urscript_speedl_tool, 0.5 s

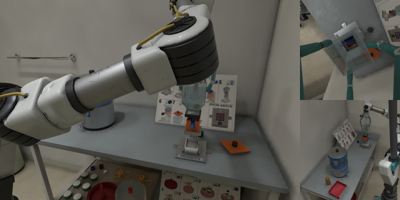R 169 191 658, -1 100 0, 98 1 20, 90, tips 0 -54 200, 39 25 199, -46 27 200. Base. Camera 480, -1 35 94, 100 3 0

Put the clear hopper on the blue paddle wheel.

speedl(in_tool([0.001, -0.001, 0.004, -0.01, -0.01, -0.02]), a=5)
rq_move(145)
set_thumb([0.000, 0.000, 0.000])
set_index([0.000, 0.000, 0.000])
set_middle([0.000, 0.000, 0.000])
set_base([0.000, 0.000, 0.000])
